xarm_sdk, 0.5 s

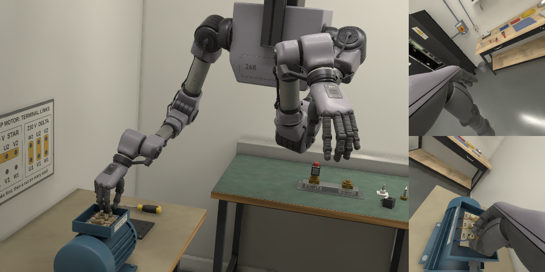R 348 -400 226, -1 -1 -100, 98 -18 -1, 14, tips 15 32 124, 22 61 125, 5 61 126, -11 40 66, -27 37 60. L 564 263 599, 0 0 -100, -80 -61 0, 96, tips 15 12 123, 26 -105 124, 5 -106 125, -16 -106 122, -40 -102 103. Base. Camera 1638 436 883, -89 -37 -26, -40 91 7
right.set_servo_cartesian([348.0, -400.1, 225.6, -179.7, 0.7, 79.4])
right.set_gripper_position(121)
right.move_thumb(15.4, 32.3, 124.3)
right.move_index(21.7, 61.1, 125.3)
right.move_middle(5.0, 60.8, 125.5)
right.move_ring(-11.3, 40.3, 66.1)
right.move_little(-27.0, 37.4, 59.6)
left.set_servo_cartesian([564.3, 262.8, 599.1, 180.0, 0.0, -52.8])
left.set_gripper_position(850)
left.move_thumb(15.0, 12.0, 123.1)
left.move_index(25.9, -105.4, 124.4)
left.move_middle(5.0, -106.2, 125.3)
left.move_ring(-16.1, -106.3, 121.7)
left.move_little(-39.7, -102.0, 103.2)
base.move(0.0, 0.0, 0.0)

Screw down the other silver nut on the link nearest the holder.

right.set_servo_cartesian([349.7, -403.5, 225.7, -179.9, -0.3, 138.1])
right.move_thumb(14.6, 32.7, 124.3)
right.move_index(21.4, 61.1, 125.3)
right.move_middle(5.0, 61.0, 125.5)
right.move_ring(-11.4, 40.4, 65.6)
right.move_little(-27.0, 37.4, 59.7)
left.set_servo_cartesian([564.4, 262.8, 599.0, 180.0, -0.1, -52.7])
base.move(-0.1, 0.0, 0.0)
